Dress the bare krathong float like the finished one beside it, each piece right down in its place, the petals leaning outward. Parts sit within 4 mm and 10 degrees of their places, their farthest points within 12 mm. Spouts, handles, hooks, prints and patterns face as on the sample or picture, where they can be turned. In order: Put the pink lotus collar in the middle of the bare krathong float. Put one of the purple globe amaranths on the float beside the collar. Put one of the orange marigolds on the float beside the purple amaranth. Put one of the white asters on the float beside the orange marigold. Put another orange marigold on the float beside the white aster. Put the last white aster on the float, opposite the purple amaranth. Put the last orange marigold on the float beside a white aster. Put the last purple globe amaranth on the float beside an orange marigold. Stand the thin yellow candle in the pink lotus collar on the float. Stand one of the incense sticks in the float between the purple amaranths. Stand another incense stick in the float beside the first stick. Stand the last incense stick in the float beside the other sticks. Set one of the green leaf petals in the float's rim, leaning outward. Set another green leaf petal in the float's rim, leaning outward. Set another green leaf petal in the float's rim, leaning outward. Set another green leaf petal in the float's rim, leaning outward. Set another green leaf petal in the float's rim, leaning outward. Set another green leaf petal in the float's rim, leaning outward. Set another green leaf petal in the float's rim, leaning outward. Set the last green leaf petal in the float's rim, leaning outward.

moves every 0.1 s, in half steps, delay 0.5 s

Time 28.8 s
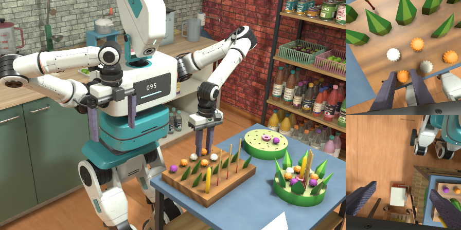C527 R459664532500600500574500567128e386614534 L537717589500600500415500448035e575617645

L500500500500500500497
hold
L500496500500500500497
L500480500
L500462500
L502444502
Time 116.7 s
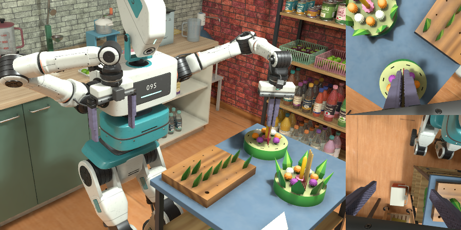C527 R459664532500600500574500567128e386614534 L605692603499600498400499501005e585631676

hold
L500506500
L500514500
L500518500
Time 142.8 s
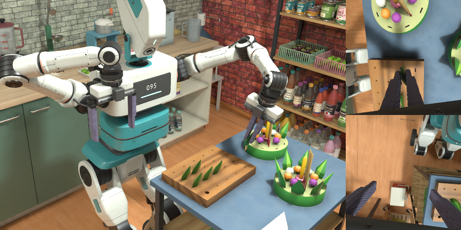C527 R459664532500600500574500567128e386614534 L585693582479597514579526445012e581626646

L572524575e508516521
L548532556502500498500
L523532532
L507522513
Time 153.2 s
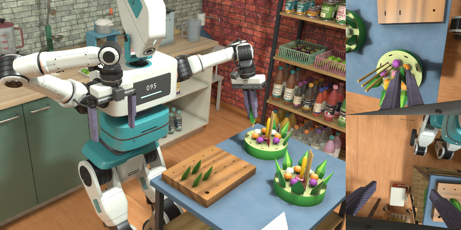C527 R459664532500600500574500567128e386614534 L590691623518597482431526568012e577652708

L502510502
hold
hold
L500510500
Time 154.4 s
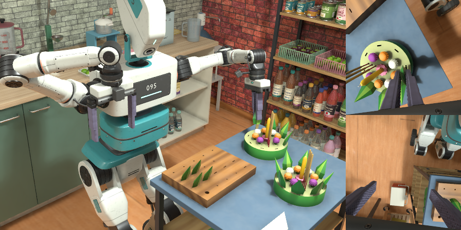C527 R459664532500600500574500567128e386614534 L598704638509597477463524590012e568662721

L500534500
L500528500
L500520500
L500508500
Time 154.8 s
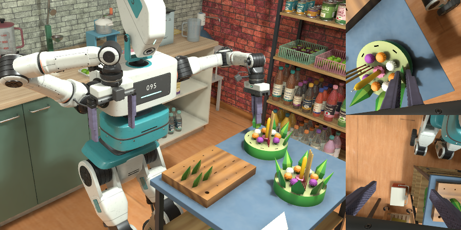C527 R459664532500600500574500567128e386614534 L598708638510597477463525590012e567663721

L500502500
hold
hold
hold
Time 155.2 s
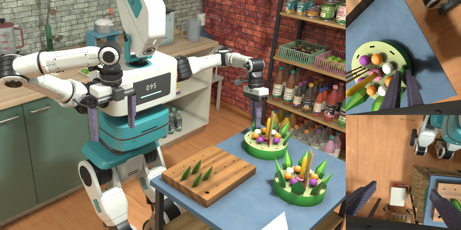C527 R459664532500600500574500567128e386614534 L598712638510597477463525589012e566664722

L500502500500502500510
hold
hold
hold
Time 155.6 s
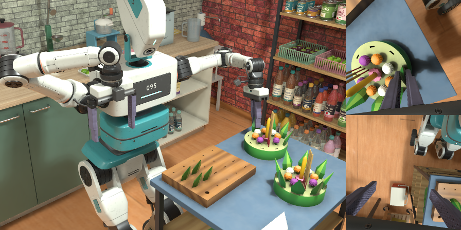C527 R459664532500600500574500567128e386614534 L598712638510597477463525590012e566664722

hold
hold
L498488502
L497470507
L490456510
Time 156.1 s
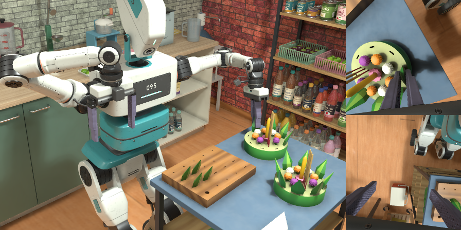C527 R459664532500600500574500567128e386614534 L598712638509597477464525590022e566664722

L476448511
L447448498
L412454477
L394464452
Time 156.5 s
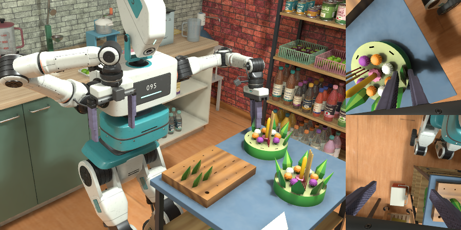C527 R459664532500600500574500567128e386614534 L597711638509597477464525590022e566664722

L396474427502498502500
L407482413507492505500e571418406
L422488405514486509500e570396372
L436490403521480514500
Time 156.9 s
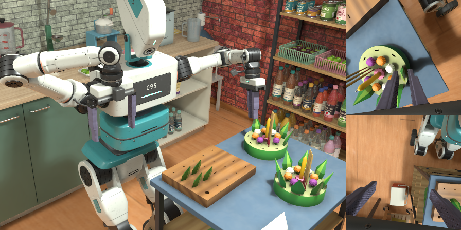C527 R459664532500600500574500567128e386614534 L586698638510597477464525590022e567663721

L444492395526474517500
L451494385529470521500
L455496378529470523500e495452322
L460498373527470523500e478472331
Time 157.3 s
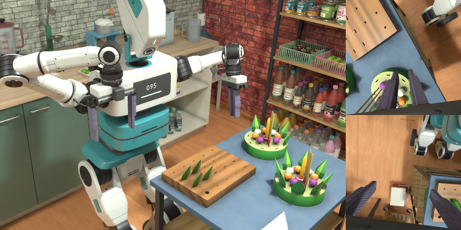C527 R459664532500600500574500567128e386614534 L567694623510598482460521589022e581645701

L465498368520474520500e467492344
L471502365515480515500e455506356
L475506364506488509500
L477510366501496504500
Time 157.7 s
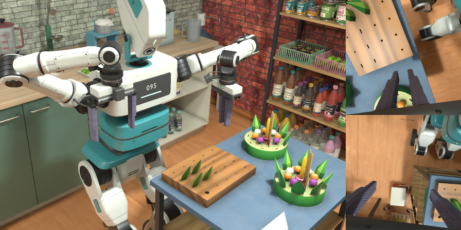C527 R459664532500600500574500567128e386614534 L555692600498600504442496581022e585629661

L478518380
L478528402
L484532442
L491528473
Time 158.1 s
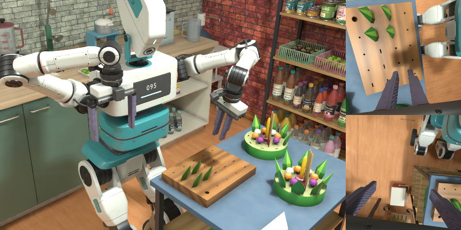C527 R459664532500600500574500567128e386614534 L548691571483597518431475567022e575629629

L498518490
hold
hold
hold
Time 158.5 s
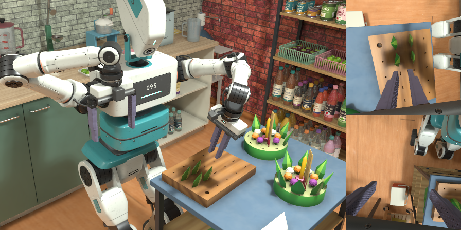C527 R459664532500600500574500567128e386614534 L542695548481596519431473567022e562635610

L500508500
L498518502
L495534505
L491548508
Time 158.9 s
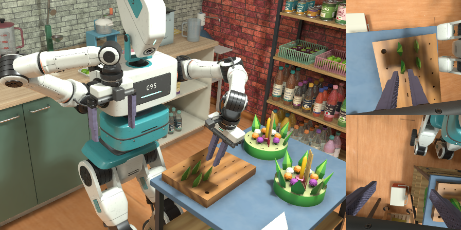C527 R459664532500600500574500567128e386614534 L542699546482597518430474567022e561636609

L490556510
L490554510
L491540508
L495522503
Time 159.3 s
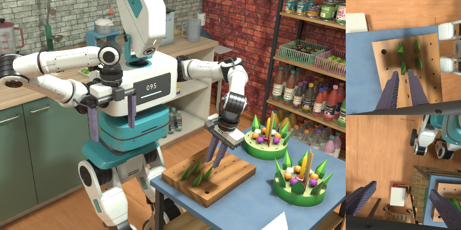C527 R459664532500600500574500567128e386614534 L541704547482597518430475567022e563638610

L498510502
hold
hold
hold
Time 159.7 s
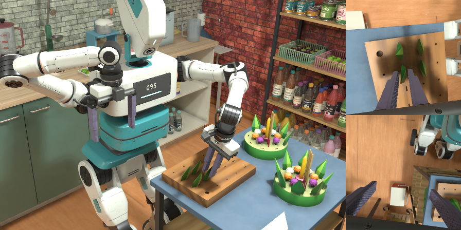C527 R459664532500600500574500567128e386614534 L539714549482597518430474567022e566642611

L500500498500500500478
hold
hold
hold
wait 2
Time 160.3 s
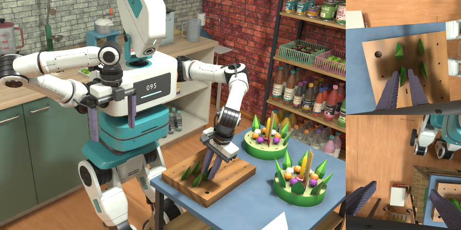C527 R459664532500600500574500567128e386614534 L539715549482597518430474567022e566643611

L500490500e496484503
L500474500e497480505
L500456500
L502444502
L516440511
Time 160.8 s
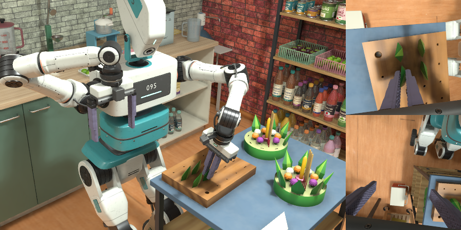C527 R459664532500600500574500567128e386614534 L539715549481597518430474567012e566643611

L540442527500502500500
L568452544500508500500
L591464559500516500500
L603476567502522500500
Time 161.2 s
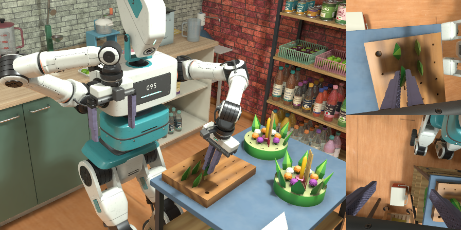C527 R459664532500600500574500567128e386614534 L539706549482597517430475567012e565638611

L608484570502526500500e536494558
L608488570502528500500e530492557
L608492570502528500500
L608494572500526500500
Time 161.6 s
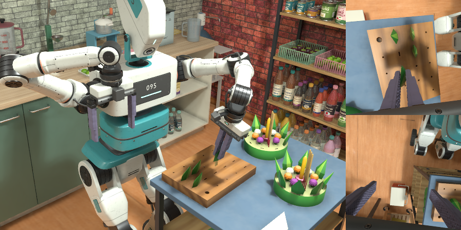C527 R459664532500600500574500567128e386614534 L556695560483597518436475573012e571634621

L608498572500524498500e523500555
L606502573502520498500e514490550
L602504573502512500500e513500546
L591512569500506500500e515510544
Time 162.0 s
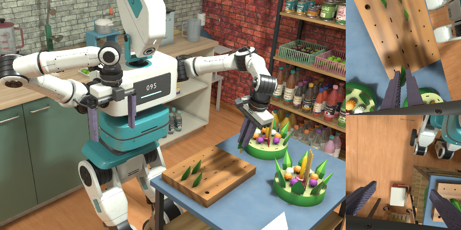C527 R459664532500600500574500567128e386614534 L577692574487597521451475583012e579633634

L576526562
L554530544
L527530523502500498500
L510520508
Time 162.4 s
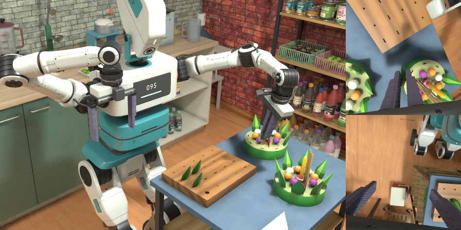C527 R459664532500600500574500567128e386614534 L603693592489597523463475590012e584633645

L502508502
hold
hold
L500510498
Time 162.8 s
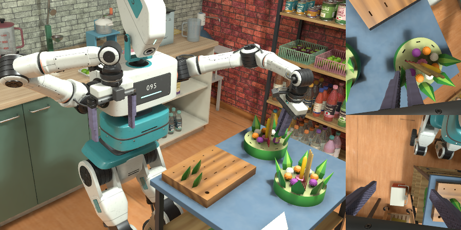C527 R459664532500600500574500567128e386614534 L613699600490597523464475590012e586637652

L500520498
L500524500
L500524500
L500520500
L500518500
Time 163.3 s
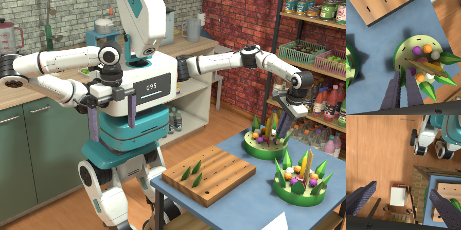C527 R459664532500600500574500567128e386614534 L613700600490597523464475590012e586637652

L500520500
L500526500
L502534500
L502534500
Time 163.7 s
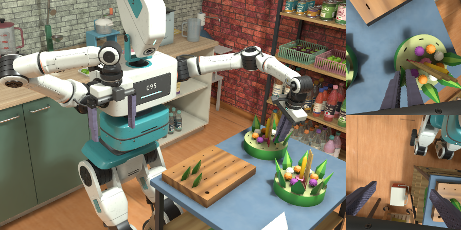C527 R459664532500600500574500567128e386614534 L613705600490597523464475590012e587639652

L502528500
L502518500
L502508500
L502504500
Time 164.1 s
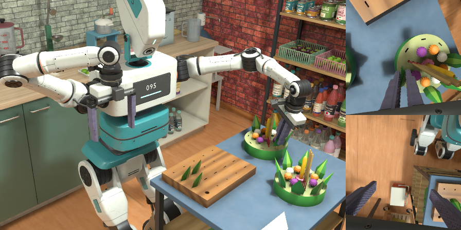C527 R459664532500600500574500567128e386614534 L613710600490597524464474590012e587641652

L502502500
hold
hold
L502502500498500500510
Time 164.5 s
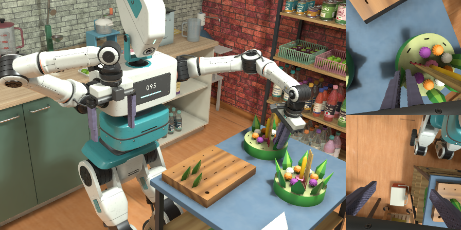C527 R459664532500600500574500567128e386614534 L613712600490597524464474589012e588642652

hold
hold
hold
hold
hold
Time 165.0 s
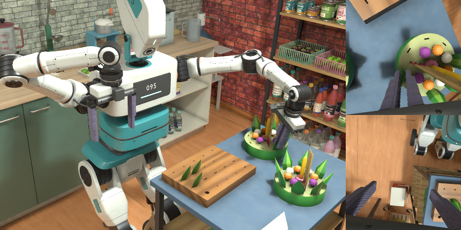C527 R459664532500600500574500567128e386614534 L613712600490597524464474590012e588642652

L502490498
L503472493
L499454486500498500500
L495444476500496498500
